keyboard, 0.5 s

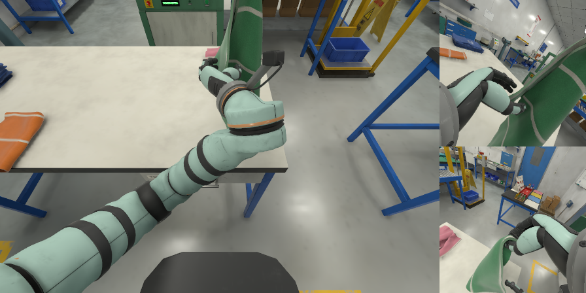R 62 65 404, -3 88 47, 100 0 5, 1, tips 12 34 103, 17 48 105, 3 48 106. L 12 229 361, 30 26 92, 95 0 -31, 36, tips 13 -15 104, 17 -65 106, 3 -63 105. Base. Head 0 46. Camera 1307, 0 83 56, 100 0 0

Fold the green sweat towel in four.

R> x1 L> x16 thumb 0 -5 0 index 1 9 0 middle 0 7 0
